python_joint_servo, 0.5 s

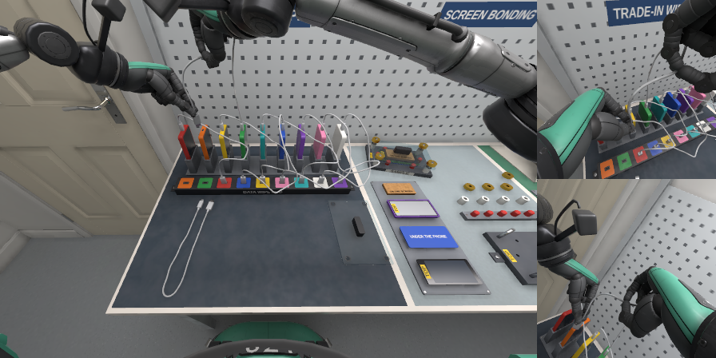R joints 100 24 -76 104 43 -58 61, 536 118 371, 44 34 -83, 71 43 55, 0, tips 18 39 107, 19 51 108, 7 45 63, -10 43 56, -22 42 51. L joints 116 69 -105 107 100 -44 48, 537 176 265, -2 -57 -82, -100 3 0, 0, tips 15 -40 126, 16 -53 126, 7 -45 63, -10 -41 57, -22 -41 52. Torso joints 287. Base. Head 0 43. Camera 118 0 490, 67 0 -74, 0 -100 0
right.servo_j([1.738, 0.423, -1.325, 1.823, 0.752, -1.006, 1.066])
right.gripper.move(0.000)
right.move_thumb(0.018, 0.039, 0.107)
right.move_index(0.019, 0.051, 0.108)
right.move_middle(0.007, 0.045, 0.063)
right.move_ring(-0.010, 0.043, 0.056)
right.move_little(-0.022, 0.042, 0.051)
left.servo_j([2.019, 1.196, -1.827, 1.875, 1.743, -0.759, 0.832])
left.gripper.move(0.000)
left.move_thumb(0.015, -0.040, 0.126)
left.move_index(0.016, -0.053, 0.126)
left.move_middle(0.007, -0.045, 0.063)
left.move_ring(-0.010, -0.041, 0.057)
left.move_little(-0.022, -0.041, 0.052)
torso.move(0.287)
base.move(0.000, 0.000, 0.000)
head.move(-0.001, 0.756)

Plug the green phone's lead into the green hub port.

right.servo_j([1.525, 0.551, -1.426, 2.026, 0.531, -0.903, 1.212])
right.move_thumb(0.019, 0.046, 0.103)
right.move_index(0.020, 0.046, 0.105)
left.servo_j([1.925, 1.304, -1.875, 1.951, 1.724, -0.698, 0.799])
left.move_thumb(0.016, -0.056, 0.120)
left.move_index(0.018, -0.039, 0.121)
left.move_ring(-0.011, -0.042, 0.056)
left.move_little(-0.022, -0.042, 0.051)
